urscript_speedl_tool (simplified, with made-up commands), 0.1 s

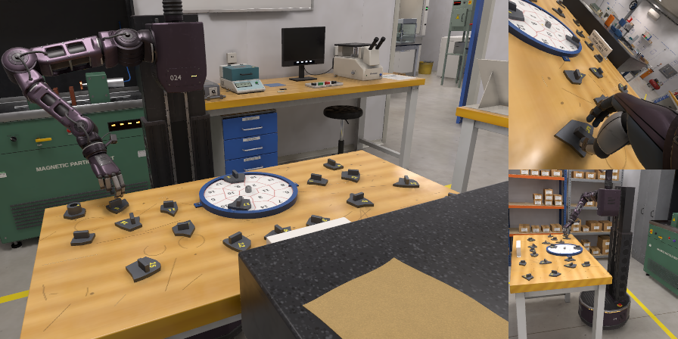R -415 450 994, 1 100 0, 72 0 -69, 25, tips 13 20 104, 20 58 105, 5 58 105, -9 34 55, -18 33 50. Base. Camera 497, -1 36 93, 100 3 0

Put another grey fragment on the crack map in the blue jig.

speedl(in_tool([-0.003, 0.008, -0.001, 0.00, 0.00, 0.00]), a=5)
rq_move(176)
set_thumb([0.000, 0.000, 0.000])
set_index([0.000, 0.000, 0.000])
set_middle([0.000, 0.000, 0.000])
set_ring([0.000, 0.000, 0.000])
set_little([0.000, 0.000, 0.000])
set_base([0.000, 0.000, 0.00])
